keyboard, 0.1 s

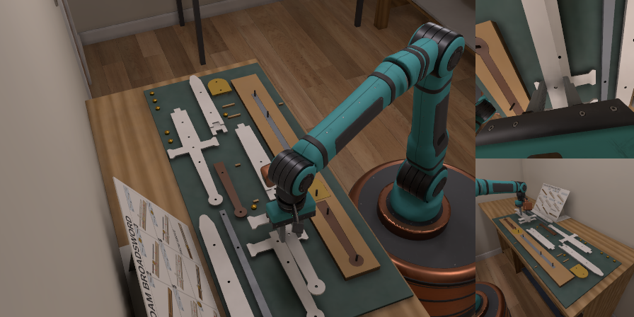R 73 1082 818, 0 100 0, -94 0 -33, 33. Base. Camera 1167, -4 70 71, 100 5 0

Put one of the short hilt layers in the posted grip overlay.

> d17 r2 w16 x9
